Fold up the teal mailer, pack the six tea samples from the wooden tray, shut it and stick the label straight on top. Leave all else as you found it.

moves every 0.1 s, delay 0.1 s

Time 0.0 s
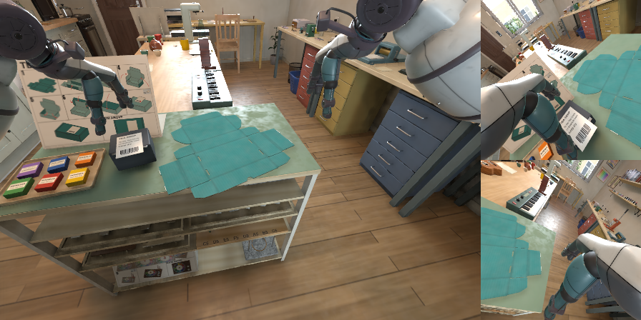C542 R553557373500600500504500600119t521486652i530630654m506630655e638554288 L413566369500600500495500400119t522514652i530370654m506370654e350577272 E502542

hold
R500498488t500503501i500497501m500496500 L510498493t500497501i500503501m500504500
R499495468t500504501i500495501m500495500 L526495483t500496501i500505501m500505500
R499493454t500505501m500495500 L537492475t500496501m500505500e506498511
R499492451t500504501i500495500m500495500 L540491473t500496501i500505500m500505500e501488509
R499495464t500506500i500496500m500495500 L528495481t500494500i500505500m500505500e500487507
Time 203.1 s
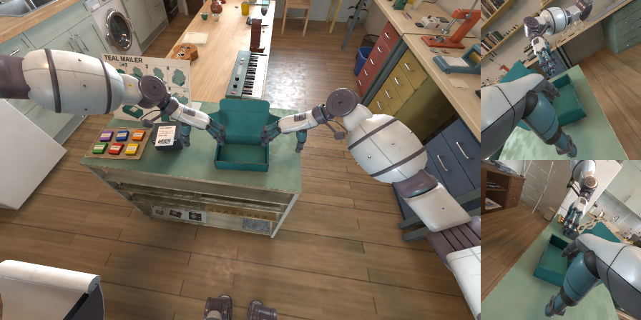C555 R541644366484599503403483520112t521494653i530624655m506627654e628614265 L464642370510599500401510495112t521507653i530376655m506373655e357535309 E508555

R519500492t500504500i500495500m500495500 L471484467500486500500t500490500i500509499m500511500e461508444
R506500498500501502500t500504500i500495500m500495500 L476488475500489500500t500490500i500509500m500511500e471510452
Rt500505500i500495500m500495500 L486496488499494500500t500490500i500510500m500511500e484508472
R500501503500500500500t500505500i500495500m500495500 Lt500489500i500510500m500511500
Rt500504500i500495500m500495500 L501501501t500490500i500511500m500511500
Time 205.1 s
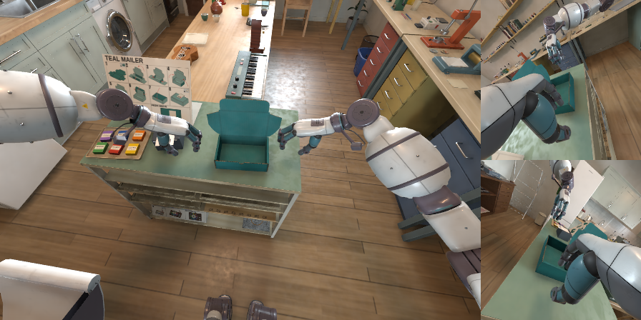C555 R549644364475597506407474525056t521519653i530593655m506597654e632615256 L451635356510599502404510474052t521478653i530406655m506406655e339538286 E508555

Rt500504500i500495500m500495500 L501500500
Rt500504500i500495500m500495500 L503499500500500498500
Rt500504500i500495500m500495500 L506497500501500497500
Rt500504500i500495500m500495500 L508496501501500496500
Rt500505500i500495500m500495500 L511494501502501494500
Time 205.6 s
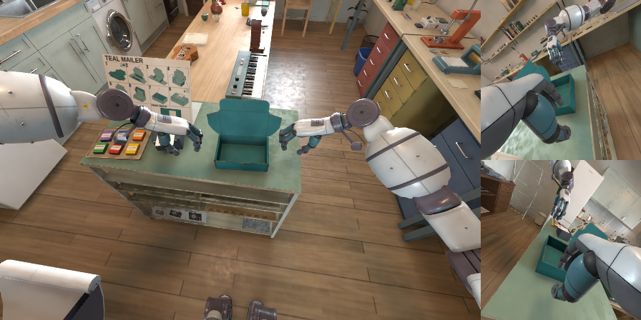C555 R549644364475597506407474525042t521525653i530585655m506589654e632615256 L452634356512599503404513474052t521478653i530406655m506406655e339539286 E508555

Rt500505500i500495500m500495500 L514492501502500493500
Rt500505500i500495500m500495500 L516490502502500492500
Rt500505500i500495500m500495500 L517488503503499490500
Rt500505500i500495500m500495500 L517486504504498489500
Rt500505500i500494500m500495500 L517485505505498489500
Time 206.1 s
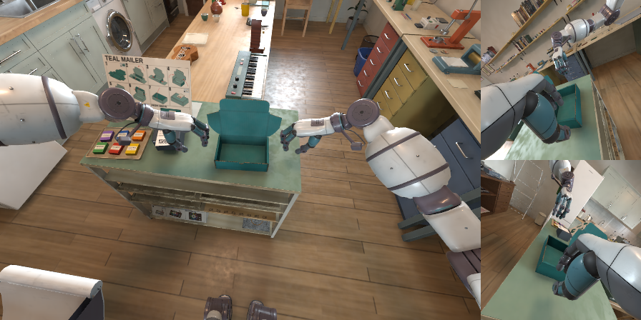C555 R549644364475597506407474525028t521531653i530578655m506581654e632615256 L461629357525596506407526475052t521478653i530406655m506406655e339541286 E508555

Rt500505500i500494500m500495500 L517484507505497489500
Rt500505500i500494500m500495500 L516483509505495489500
Rt500505500i500494500m500495500 L514482511506494489500
Rt500505500i500494500m500495500 L511483513506493489500
Rt500505500m500495500 L507484514505491490500e498511494
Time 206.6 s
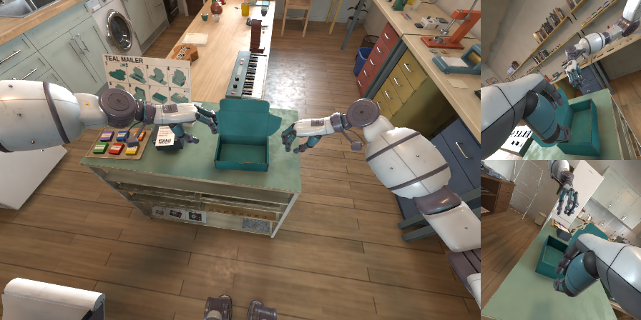C555 R549644364475597506407474525012t522539653i530569655m506574655e632615256 L470620362543589517416546471053t521479653i530406655m506406655e339546284 E508555

Rt500506500m500495500 L504485515505490492500e498508495
Rt500506500m500495500 L501487516505489494500e498510494
Rt500506500m500495500 L497492516504488495500e498512493
Rt500506500i500499500 L493493516503487497500
Rt500503499i500497499m500499499 L489498515501487499500
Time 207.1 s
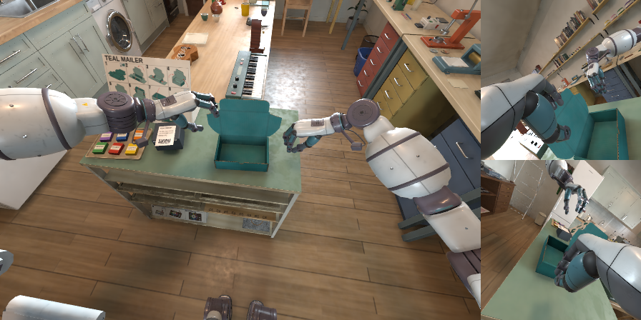C555 R549644364475597506407474525000t522547654i530565655m506566655e632615256 L472612371549581533429559461053t521479653i530406655m506406655e338551281 E508555

Rt501513495i500491496m500496498 L486502513500487500500e498512491
Rt501514495i500490496m500495498 L485505510499488502500e497512490
Rt501512496i500493497m500496499 L484509506497489504500e497510490
Rt500503499i499497499m500501500 L483511503496490506500e498508491
Rt500501500i500498500m500502501 L482513500495492507500e497505491
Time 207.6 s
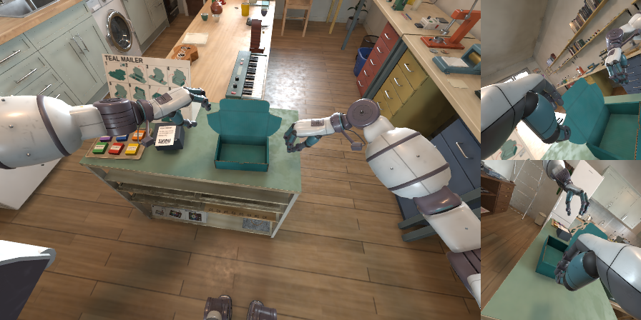C555 R549644363475597506407474525000t521551653i530564655m506561653e632615256 L464614378539582541439556445053t521479653i530406655m506406655e336556277 E508555

Ri500498499 L483517495493493507500e498506492
Rt500502499i500498499 L484517492492495507500e498506492
L486515489492497507500e497503492
L487516486491498508500e498504493
L488515485491499508500e498503494
